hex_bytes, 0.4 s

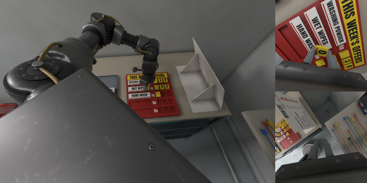R 596 250 152, 3 96 29, 96 6 -28, 20. L 61 645 449, -1 100 0, 54 0 84, 39. Base. Head 44 58. Camera 720, 0 85 53, 100 0 0

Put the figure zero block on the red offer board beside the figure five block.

800800800800800800D114A49617FD805804449B81800800800800800
